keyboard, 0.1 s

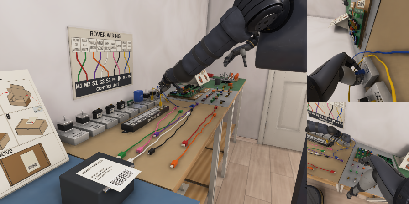R 492 88 1248, -19 94 -28, -84 0 55, 96, tips 15 -12 123, 21 106 124, 4 106 125, -13 107 122, -28 104 102. L 42 286 1305, -60 71 37, -47 6 -88, 4, tips 18 -33 125, 17 -58 126, 7 -45 62, -11 -43 56, -22 -42 51. Base. Camera 335, 0 25 97, 100 -2 0

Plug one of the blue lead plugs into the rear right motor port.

L> r3 k1 x4
